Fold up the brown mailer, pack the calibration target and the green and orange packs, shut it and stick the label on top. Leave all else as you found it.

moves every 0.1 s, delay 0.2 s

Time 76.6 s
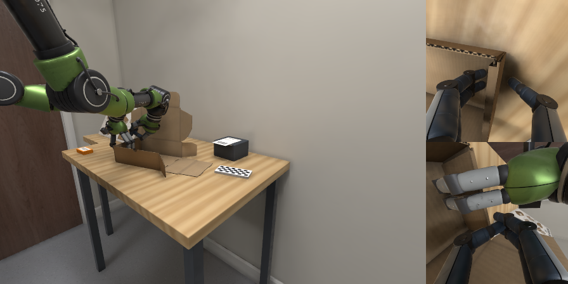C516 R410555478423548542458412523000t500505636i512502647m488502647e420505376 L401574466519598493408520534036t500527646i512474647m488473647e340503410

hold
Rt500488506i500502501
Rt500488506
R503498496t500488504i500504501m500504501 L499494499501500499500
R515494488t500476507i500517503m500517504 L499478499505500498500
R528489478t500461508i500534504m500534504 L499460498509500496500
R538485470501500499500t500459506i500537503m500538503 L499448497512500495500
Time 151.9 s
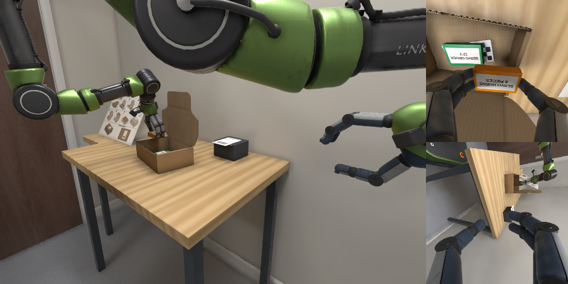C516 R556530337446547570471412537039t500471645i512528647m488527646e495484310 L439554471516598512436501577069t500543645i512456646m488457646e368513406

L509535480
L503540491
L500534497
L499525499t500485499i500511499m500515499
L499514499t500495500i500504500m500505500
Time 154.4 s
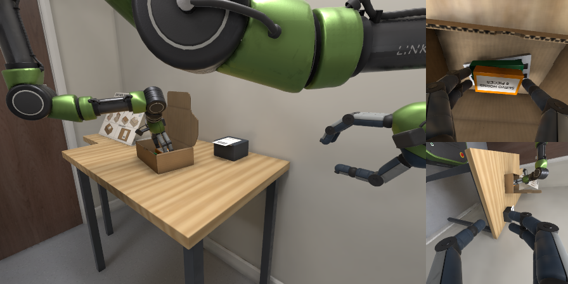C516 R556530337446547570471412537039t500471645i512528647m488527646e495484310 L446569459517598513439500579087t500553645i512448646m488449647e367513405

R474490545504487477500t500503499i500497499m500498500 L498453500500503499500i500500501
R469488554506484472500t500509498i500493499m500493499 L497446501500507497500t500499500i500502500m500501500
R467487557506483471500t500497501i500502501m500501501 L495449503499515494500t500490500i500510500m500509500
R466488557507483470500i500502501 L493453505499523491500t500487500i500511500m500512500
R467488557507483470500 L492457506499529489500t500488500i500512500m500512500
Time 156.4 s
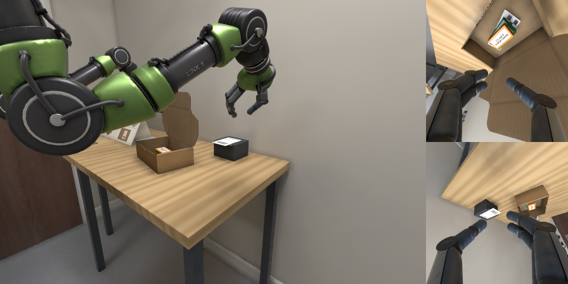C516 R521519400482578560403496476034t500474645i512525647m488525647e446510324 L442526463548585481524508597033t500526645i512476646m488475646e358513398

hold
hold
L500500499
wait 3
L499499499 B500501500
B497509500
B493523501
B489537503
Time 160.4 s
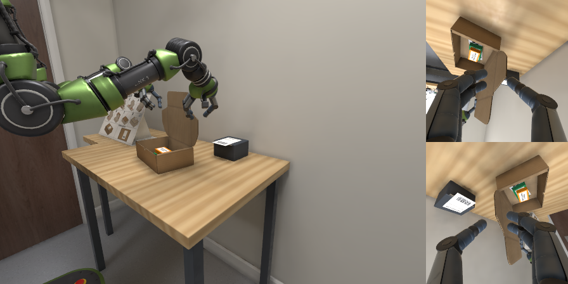C516 R487526432481578560404496474034t500474645i512525647m488525647e412511350 L432526507550578462556505583033t500526645i512475646m488475646e345509448

hold
hold
R497507505t500504500i500495500m500495500 L504508495t500497500i500504500m500504500
R495514510 L508515491t500496500
R493520514t500505500i500495500m500495500 L511520488t500496500i500504500m500504500
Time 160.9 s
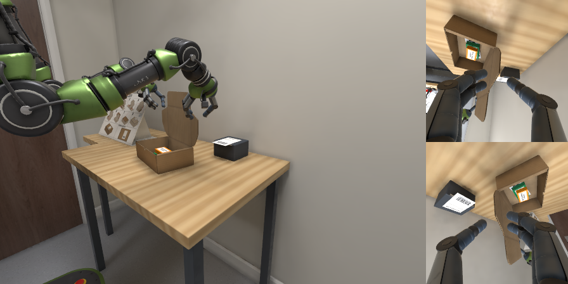C516 R487526432481578560404496474034t500474645i512525647m488525647e412511350 L433526508550577461557504582033t500526645i512475646m488475646e345509449

R493520514t500504500i500496500m500496500 L512520488t500496500i500504500m500504500
R494519514i500497499m500497499 L512519489t500498500i500502500m500502500
R495517513t500509497i500492497m500492497 L510516490t500490497i500508498m500508498
R496512509t500502499i500498499m500498499 L507511493t500497499i500502499m500502499
Rt500506498i500495499m500495499 Lt500490497i500508498m500508498
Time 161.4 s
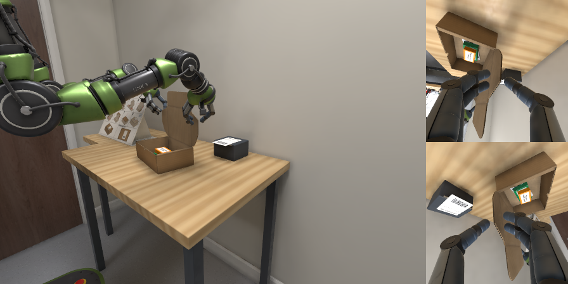C516 R485533438480578560404496474022t500480645i512518646m488518646e411511350 L437533504550577461557504582023t500521645i512481646m488481646e345509446

Rt500497502i500503502m500503502 L501502498t500501501i500500501m500500501
Rt500500502i500499502m500499502 Lt500495499i500504499m500504499
Rt500501502i500498501m500498501 Lt500501503i500501502m500501502
Rt500504500i500495500m500495500 Lt500499502i500502501m500502501
Rt500505500i500494500m500494500 Lt500499502i500502501m500502501
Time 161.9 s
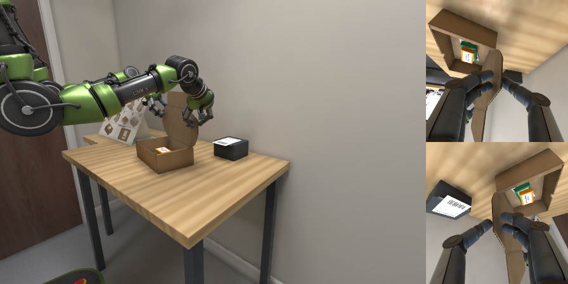C516 R484536439481578560404496474016t500483645i512516646m488516646e411511350 L439536503550577461557504582011t500514644i512486645m488486645e345509446

Rt500505500i500495500m500495500 Lt500496500i500504500m500504500
Rt500505500i500495500m500495500 Lt500495500i500504500m500505500
Rt500505500i500494500m500494500 Lt500495500i500504500m500505500
Rt500501500i500499500m500499500 Lt500501500i500504500m500499500
Rt500510495i500493496m500492496 Li500505500
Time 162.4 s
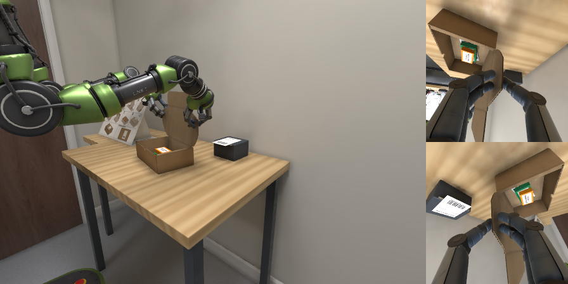C516 R484536439481578560404496474003t500489646i512508647m488510647e411511350 L439536503550577461557504582004t500510646i512490646m488489647e345509446

Rt500519489i500487492m500484491 Lt500496499i500501500m500504499
Rt500525484i500482489m500479488 Lt500485494i500507496m500512496
Rt500523486i500483491 Lt500476488i500514492m500519492
R499498499500501500500 L498499498501499500500t500474484i500519489m500523488
R496498497500505500500m500480490 L494498494501493500500t500476485
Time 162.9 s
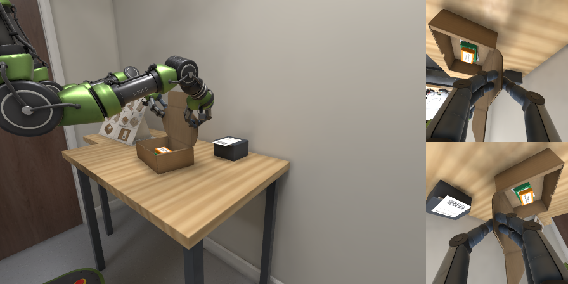C516 R484536440480578560404496473000t500492644i512505645m488508646e411511350 L439536503550577461557504582000t500508645i512494646m488489647e345509446

R492498496500510499500 L490498489501485500500
R486499495500516499500 L487498484501479500500
R481498495500520499500 L487498480501475500500
R477498497500523499500 L489498478501474500500
R475499500500525499500 L492499475501474500500
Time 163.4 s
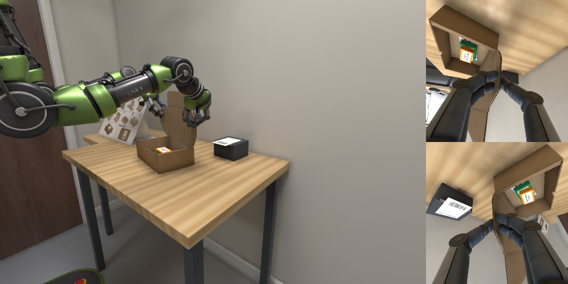C516 R482536439488578561401497484000t500492644i512505645m488508646e405512347 L436536500555578470544503590000t500507644i512494645m488490646e339512437

R475499504501525498500 L496499474501474499500
R475500507501526498500 L499500473501474498500m500520490
R475500510502525497500i500480490m500484491 L502500473502475497500
R475500512503525496500 L504501473503475496500i500522489m500517492
R476502512505523494500i500477488m500486492 L504502474504477493500
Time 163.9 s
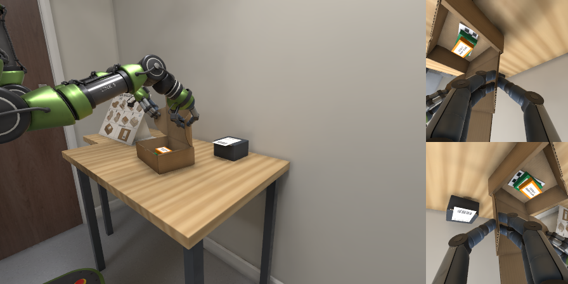C516 R474536438508578562401498515000t500492644i512507646m488504645e398513342 L434536492562578490513502599000t500507644i512492646m488493645e331513429

R477504510508520491500 L502504475506480490500t500477487i500525487m500515492
R477507505511515487500i500475486m500488493 L497507477509485486500
R477511499513510484500 L492511478511490482500i500527485m500513493
R477514494515505481500m500490494 L488514480513495480500
R478517491515501479500 L485517481515499479500
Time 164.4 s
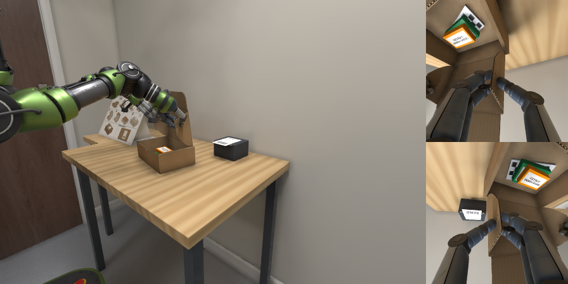C516 R466537441536570562412505547000t500491644i512509647m488502644e394513336 L434537484569570518480495598000t500507644i512489647m488496645e318512423

R479519491515499478500 L485519483516501478500
R480521491515497478500 L486521484516503479500
R482524491514496478500i500474485m500491495 L486524485516504479500
R484524490513494478500 L487525487517506480500i500528484m500512494
R490520490509491479500 L488520492517509485500
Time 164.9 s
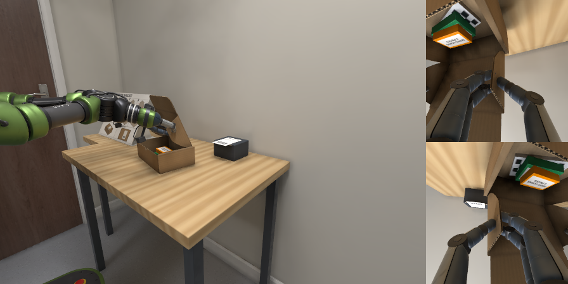C516 R460544437555544572417517553000t500491644i512509647m488502644e391511323 L428543479584544533472482594000t500507644i512489647m488496645e304509420

R495514489504488482500 L489514497516512491500
R498508492500490488500 L492509500511511496500
Ri500473484
hold
L499503500502501501500
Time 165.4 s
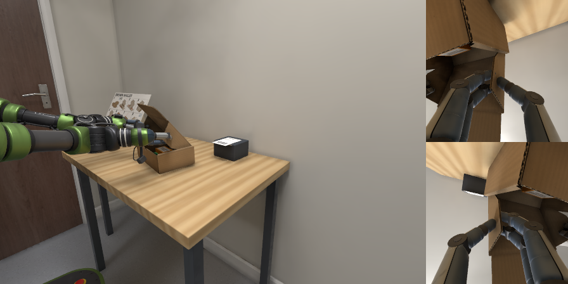C516 R457549433555524580417530547000t500491644i512509647m488502644e390510319 L424549477592523531477469592000t500507644i512489647m488496645e301508417

R499501500499499499500
R499501499
Rt500522488i500472483m500491495
Rt500517492i500478488m500493497 Lt500478488i500529483m500512494
Rt500506498i500492497m500498499
Rt500499500i500501500m500501500
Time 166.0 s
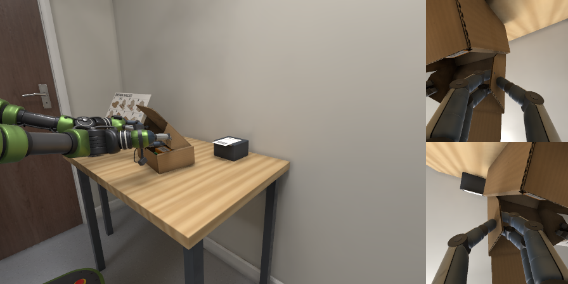C516 R457550433553523582417532545000t500491644i512510647m488503645e390510319 L424549477593522529479468592000t500507644i512488648m488496646e302508416

Rt500498500i500502500m500502500 Li500530482
Rt500497500i500503500m500503500
Rt500496500i500503500m500504500 L499501499
R500499500t500493501i500505499m500509501
Rt500493501i500504499m500509501
Rt500497501i500502499m500508501
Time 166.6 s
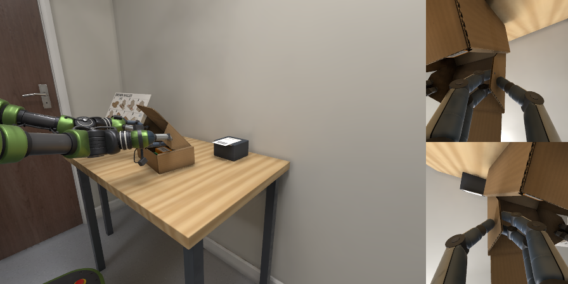C516 R457550433553523581417533545009t500486644i512515648m488508645e389510319 L424549477593523529479468592000t500507644i512488647m488496646e302508416

hold
R499499498
R494497491
R489495483t500495500i500504500m500506500
R488494479499500504500t500487500i500513500m500514500
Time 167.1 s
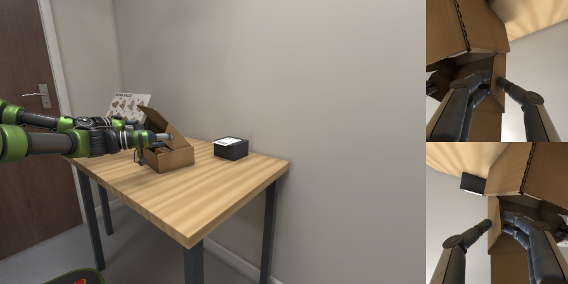C516 R457550432553523581417533545017t500483645i512517647m488516646e389510318 L424549477593523529479468592000t500507644i512488647m488496646e302508416

R492494478498500508500t500479500i500521500m500521500
R499495481497499514500t500474500i500526500m500526500 Lt500479489m500511494
R505496484496499518500t500472500i500528500m500528500
R509497487495499521500t500478500i500522500m500523500
R512497489495498523500 Li500531481m500510494
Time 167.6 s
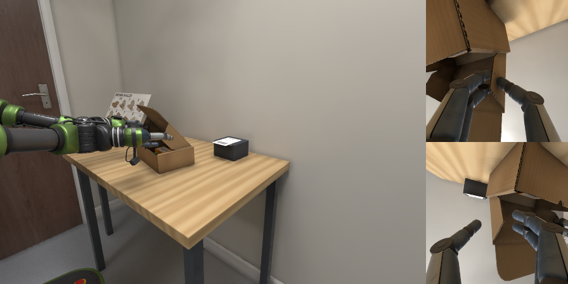C516 R455548424549532581413524543071t500455646i512543647m488543647e386507309 L424549477593523529479468592000t500507644i512488647m488496646e302508416

R514498491495497524500
R517498492495495524500
R519497493495493523500 Li500530482m500510495
R523497494495491521500
R526498495496488520500
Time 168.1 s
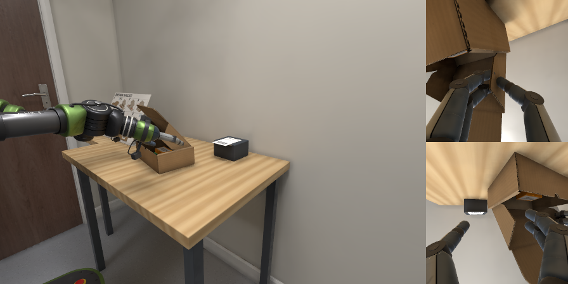C516 R460548421535551579408501540097t500442645i512556647m488557647e379507311 L424549477593523529479468592000t500507644i512489647m488496645e302508417

R529499497497485519500
R530499499498484519500 Li500531481
R530499502499483519500
R527500505499483520500
R524501508500485520500
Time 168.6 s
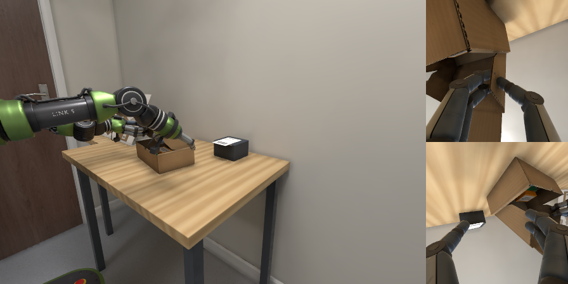C516 R471549420503561579406475523098t500442645i512556647m488557647e383511330 L424550477593523529479468592000t500507644i512488647m488496646e302508417

R521502511500487522500
R518503514500489523500
R516504516499490524500
R514504518499491524500
R513505519499492524500
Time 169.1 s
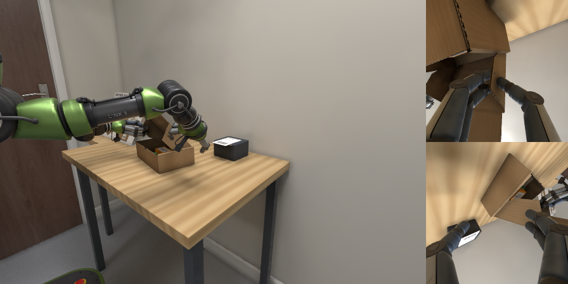C516 R479550424471557577415447507098t500442645i512556647m488557647e404512343 L424550477593523529479468592000t500507644i512488647m488496646e302508417

R512505519499493524500
R512505519499493525500
R511505519499493525500
R511506520499493525500
R509505521499493523500
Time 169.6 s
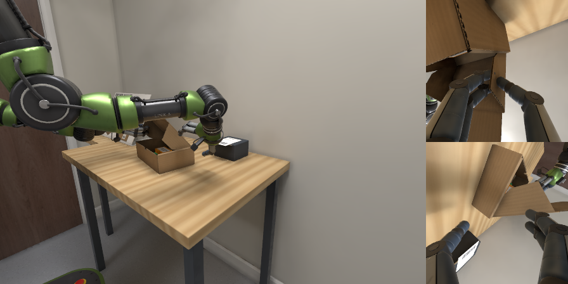C516 R483553432446544571437422500098t500442645i512556647m488557647e426507354 L424550477593523529479468592000t500507644i512488647m488496646e302508416

R500503524500495517500
R488501528 Lt500480490i500532480m500509496
R478500531500499503500
R474499533
R473499534
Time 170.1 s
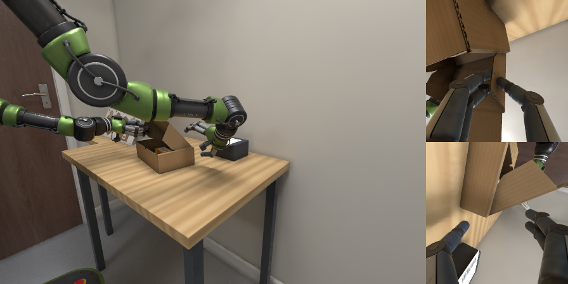C516 R482554442433531567456410497098t500442645i512556647m488557647e439499363 L424550477593523529479468592000t500507644i512489647m488496646e301508416

R473500534
R473501532500500499500
R475501530501501498500
R478501522501501497500
R482501515501501497500
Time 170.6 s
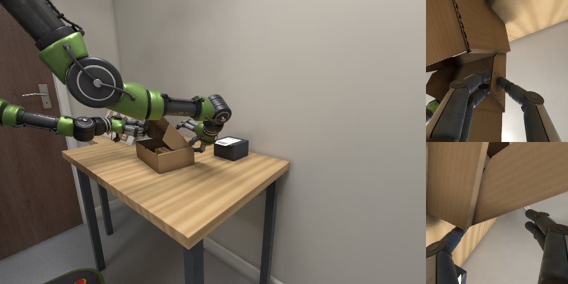C516 R472554455433532567455411497098t500442645i512556647m488557647e434500367 L424550477593523529479468592000t500507644i512489647m488496646e301508417

R487501507
hold
R497499501501500499500
R499499500
hold
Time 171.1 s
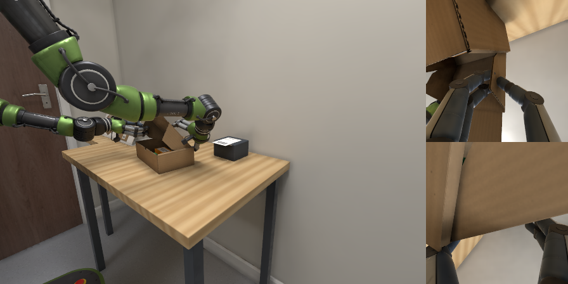C516 R467555459435533568452412497098t500442645i512556647m488557647e430502367 L424550477593523529479468592000t500507644i512489647m488496646e301508416

hold
Lt500485493i500524488m500506497
R499500500500499500500 Lt500495498i500509496m500502499
Lt500501500i500499500m500499500
Lt500502500i500498500m500498500
Lt500503500i500497500m500497500
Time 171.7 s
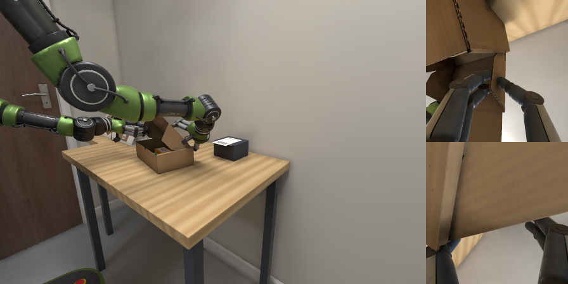C516 R467555459434533568452412496098t500442645i512556647m488557647e430502367 L424550477593523529479468592000t500508644i512488648m488495646e301508416

L498499499t500504500i500497500m500496500
L488497496t500509500i500494499m500490500
L477493493499500500500t500509500i500497499m500490500
Ri500500499 L473489489493499499500t500505500i500499499
R499499499 L475485487486497497500t500501501
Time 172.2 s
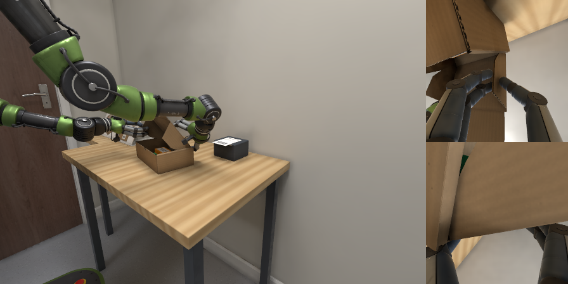C516 R467555459434533568452412496098t500442645i512557647m488557647e430501367 L423550477593523529480467592009t500513645i512483648m488491646e301508416

L482482486478495496500
L487481486473493495500
L491480485469493494500
L492480485468493494500
L492480484467493494500
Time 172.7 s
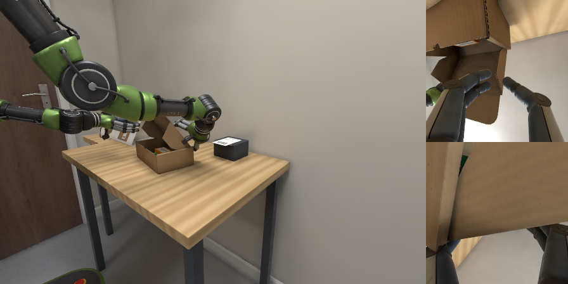C516 R467555459434533568452412496098t500442645i512557646m488557647e430501368 L414544472592525528473490596018t500518646i512482647m488483646e289503415

L492480484467493494500
Ri500500501 L492480484467493494500
L493480484467493494500
L497478483467493494500
L501477482468493494500t500495500i500505500m500503501
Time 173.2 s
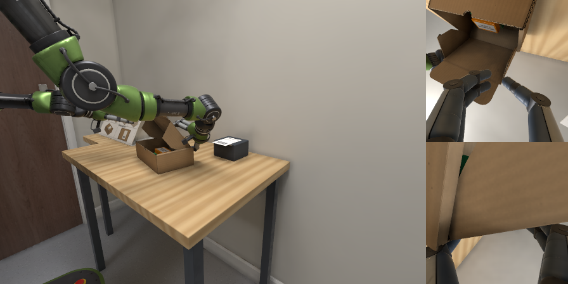C516 R467555459434533568452412496098t500442645i512557646m488557647e430501368 L411536467592529526465535587018t500518646i512482647m488483646e283500415

L509474480468491493500t500494500m500504501
L515471479469490492500i500505500m500504500
L522469478469489492500t500494500i500506500m500506500
L526467478469489492500t500494500i500505500m500506500
L529466477470488492500t500494500i500506500m500506500
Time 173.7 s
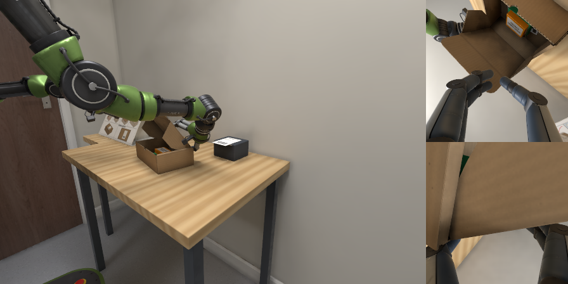C516 R467555459434533568452412496098t500442645i512557647m488557647e430501368 L414526460592530525462571559009t500512646i512487647m488486647e285502419

L530466477470488491500t500495500i500506500m500506500
L531469477471488492500t500498499i500501499m500502499
L531474478472488492500t500492496i500506497m500507497
Ri500499499 L533483480474489493500t500484491i500512494m500513494
L534491482476490493500t500476485i500519490m500520490
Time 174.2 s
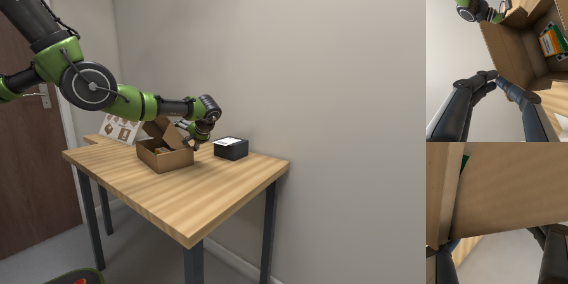C516 R467555459434533568452412496098t500442645i512557647m488557647e430501368 L426514452591529529465592519000t500506645i512493646m488493647e301508425

L536499484478491494500t500483490i500514493m500515493
L534504485481492494500t500490495i500509496m500509496
L525504489487495496500t500497499i500503499m500503499
Lt500502501i500499501m500499500
Ri500499501 L505500497m500499500
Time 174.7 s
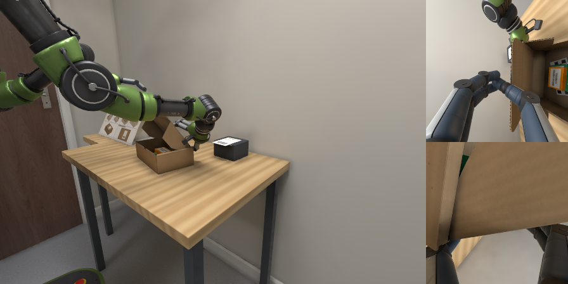C516 R467555459434533568452412496098t500442645i512557646m488557647e430501367 L439511445590529532474596486000t500501643i512496645m488497645e315512426

Lt500501500
L500500499499500500500
hold
L499500500
L499499500
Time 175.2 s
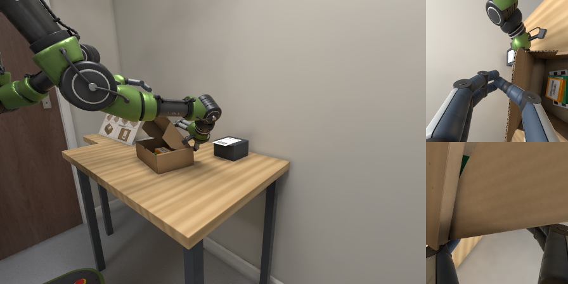C516 R467555459434533568452412496098t500442645i512557647m488557647e430501367 L442512444590530532475595481000t500503644i512495646m488495646e316512427

L499500500
R499499500500500500500 L502504502
L505510504
L505514504501500499500
L502516502501500498500
R499499500499500500500 L498517499502500498500
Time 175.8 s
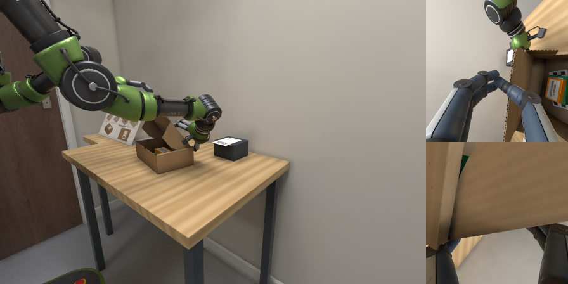C516 R467555459434533568452412496098t500442645i512557647m488557647e430501368 L443514445590530532476595481000t500503644i512495646m488495646e317512426

L497518498502500498500t500493496i500508496m500508496
Rt500501500 L496519498503500497500t500486491i500516492m500516492
Ri500501500 L497521498503500496500t500483488i500520489m500520489
L495522497505500494500t500488491i500518490m500519490
R499501499t500502500 L493522496506500492500m500517491
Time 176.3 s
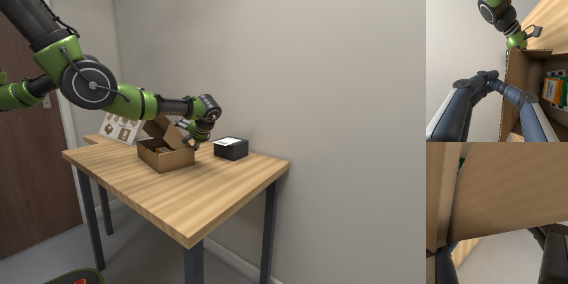C516 R467554460434533567452412497099t500441645i512555647m488557647e431501368 L442519444591526533479596483000t500494638i512495645m488495645e313511426

Ri500502499 L493523496507500492500t500493495i500515492m500516492
R498501498500500501500t500503501 L493522496506500492500t500494495m500515492
Rt500504501i500501500 L496522497506500492500i500514493m500515493
Rt500505501 L498521498505500492500
L499520499506500492500t500494495
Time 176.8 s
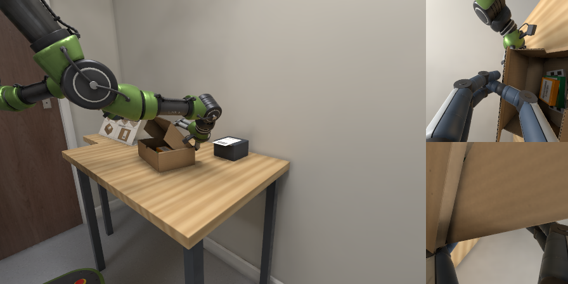C516 R468554460434533568452413496100t500440645i512557646m488557647e431501368 L439526442593513535489599492000t500491636i512497644m488497644e304509428

Rt500505501i500499500 L500519500506500493500i500513494m500513494
Rt500505501 L502518501505500493500t500494494
L504518502504501494500m500512494
Ri500497500 L505518503504501494500t500495496i500509496m500510496
L506517504504500495500t500492495i500511494m500512494
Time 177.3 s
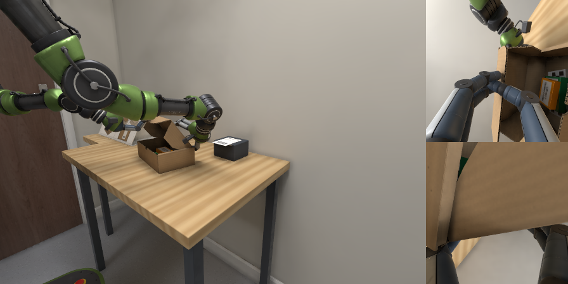C516 R468554460434533568453412497099t500442646i512559646m488557647e431501368 L439533442594502535498600499000t500494635i512499644m488499644e301509429

R496501497502499497500i500496501 L503518503502500498500t500491495i500512494
R495502497503499495500 L500519502499500501500t500490495
R494502496505499493500i500495501 L497520501497500504500t500493497i500509495m500510495
R493503495506499492500t500502500i500497500m500499500 L496521501496500505500t500496500i500507497m500507497
R493504495506498491500t500504501i500495501m500496501 L497521501496500506500t500499502i500504499m500505499
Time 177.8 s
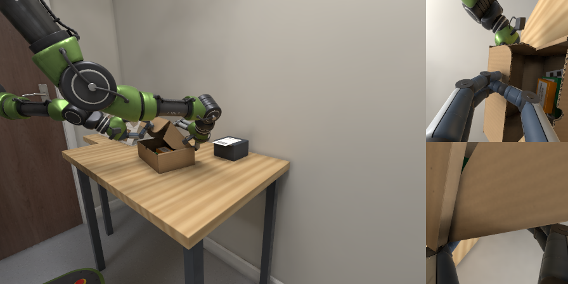C516 R467555459435534568449414494098t500443646i512559646m488557647e429502367 L440540443594499535501600500000t500494637i512500644m488499644e302509429

R494504494507496490500t500508501i500493501m500494501 L498521500495500507500t500502504i500501500m500502500
R495505494507494490500t500511501i500491501m500492501 L499519500494500507500t500506505i500499500m500500501
R495505494507493490500t500512500i500489501m500492500 L499518500494500508500i500501499m500501499
R494506495507491489500t500514500i500488501m500492500 L498518499494500508500t500508504i500499500m500499500
R493506496507491488500t500509500i500491501m500497500 L497518497495500508500t500509505i500498501m500498501
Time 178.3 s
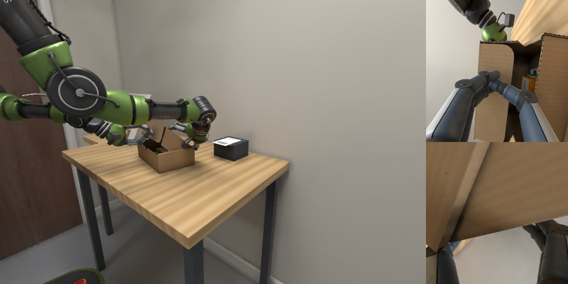C516 R466556458436535569441421485091t500446646i512557647m488551647e426504364 L439548443593508535493600494000t500494639i512497646m488497646e303509428

R492507496507492487500t500509500i500490500m500497500 L495516496495500507500
R491507496508493486500t500506500i500492500 L494512495496500506500t500509504
R491508496508495486500t500503500i500495500m500501500 L494508495496501505500t500510504i500498501m500497501
R492508496509497486500t500498500i500498500m500505500 L495504495497501504500i500497501m500496502
R493508496508499489500t500494500i500501500m500508499 Lm500495502
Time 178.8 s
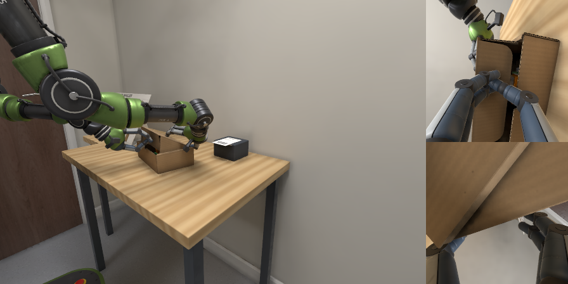C516 R464558457436539566430435470080t500452646i512552647m488545647e423506361 L437555442592521534483598487000t500496639i512497646m488499645e304509428

R494507496506499490500i500501500 L498499498499500501500t500509504
R494507497504498488500t500492500i500504500m500507500 L495496497
R493506499503495483500t500495500i500505500m500505500 L490494496i500495501m500493503
R492507500503493479500t500495500i500508500m500505500 L485490495t500509504i500495502
R492507500503493478500t500496500i500509500m500504500 L481488496m500492504
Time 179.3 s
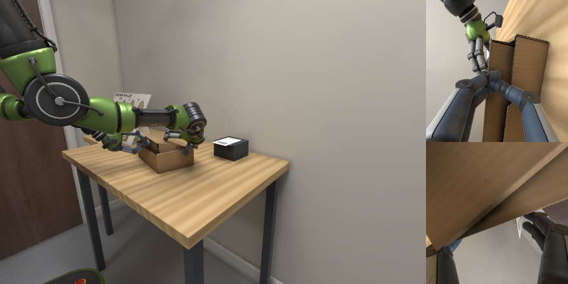C516 R463559457441543568422449464093t500444646i512553647m488555647e418508358 L434555441591524533481597485000t500497638i512498645m488500644e302509428

R494505501503494479500i500507500 L479487500t500510503m500493503
R496504500502495482500i500506500m500503500 L478487504i500495502
R497504500500496484500i500503499 L478486510i500494502
R497504500500497485500 L480486513
R498503499500498489500 L485489511t500509504m500493503
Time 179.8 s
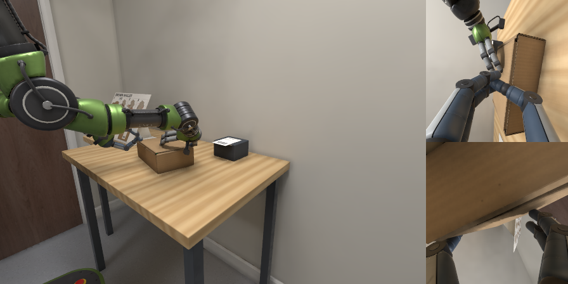C516 R462562457448555565415471456105t500440646i512564647m488559647e414510355 L427550441591523533481597485000t500498637i512498645m488498646e294506428

Ri500498500 L491493506i500493503
Ri500497501 Lt500509504
Ri500496501 Li500493503
Ri500495501 Lt500499500i500501499m500502499
Ri500494502 Lt500486494i500511494m500512494
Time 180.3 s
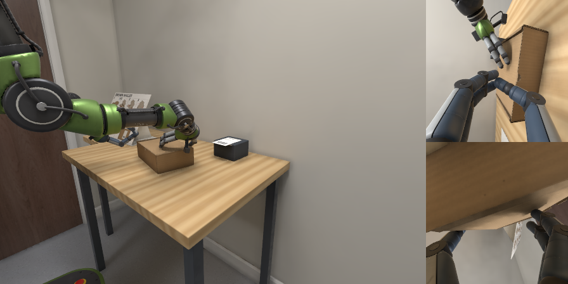C516 R462562457452560564413478455105t500440646i512565645m488559647e412510355 L423548444592523533481597485000t500506641i512493648m488492648e290504426

R499501498i500493502 L500499501500501501500t500482491i500515491m500516491
R501489495i500492502 L505498509502509503500t500495497i500504496m500504496
R504474492i500491502 L510496519503518506500t500517504i500486502m500485502
R509464490501502501500i500492501 L515493527504526508500t500527505i500474503m500478502
R513464489502506507500i500499500 L518490533505532510500t500528505
